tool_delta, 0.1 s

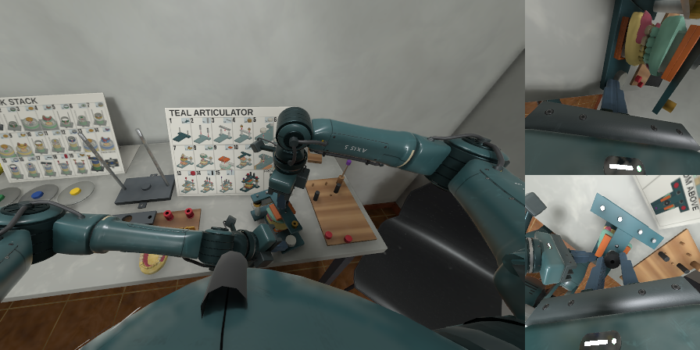R 55 398 297, 0 100 0, 41 0 91, 26. L 53 505 221, 68 67 30, 61 -74 26, 0. Base. Head -8 46. Camera 534, 0 72 69, 100 0 0

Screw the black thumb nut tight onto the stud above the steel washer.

R501500502500500500474 L500498501501500500500 B500500500
